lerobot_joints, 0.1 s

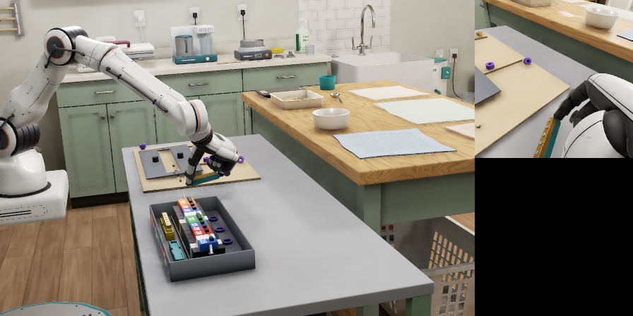R joints 36 36 86 25 83 -100, 610 -181 66, -20 41 -89, 90 44 0, 64, tips 21 9 177, 21 125 178, 9 63 90, -14 60 80, -31 59 72. Torso joints 405. Base. Camera 339 -1883 605, 20 94 -27, 97 -23 -5
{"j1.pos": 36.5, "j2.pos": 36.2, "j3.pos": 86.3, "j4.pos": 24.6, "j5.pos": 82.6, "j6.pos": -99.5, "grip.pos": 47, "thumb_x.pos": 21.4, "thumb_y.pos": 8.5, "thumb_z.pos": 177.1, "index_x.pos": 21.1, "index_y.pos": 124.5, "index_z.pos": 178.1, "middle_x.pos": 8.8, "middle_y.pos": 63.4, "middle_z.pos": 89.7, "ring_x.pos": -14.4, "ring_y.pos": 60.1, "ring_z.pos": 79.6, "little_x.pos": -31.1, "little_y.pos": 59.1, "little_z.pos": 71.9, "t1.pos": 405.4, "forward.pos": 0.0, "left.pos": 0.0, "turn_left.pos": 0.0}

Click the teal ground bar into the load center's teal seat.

{"j1.pos": 37.6, "j2.pos": 41.9, "j3.pos": 82.1, "j4.pos": 24.0, "j5.pos": 88.6, "j6.pos": -99.7, "grip.pos": 36, "thumb_x.pos": 22.0, "thumb_y.pos": 20.8, "thumb_z.pos": 177.1, "index_x.pos": 22.5, "index_y.pos": 112.8, "index_z.pos": 178.3, "middle_x.pos": 8.8, "middle_y.pos": 64.0, "middle_z.pos": 89.2, "ring_x.pos": -14.5, "ring_y.pos": 60.8, "ring_z.pos": 79.1, "little_x.pos": -30.3, "little_y.pos": 58.7, "little_z.pos": 72.3, "t1.pos": 405.5, "forward.pos": 0.0, "left.pos": 0.0, "turn_left.pos": 0.0}
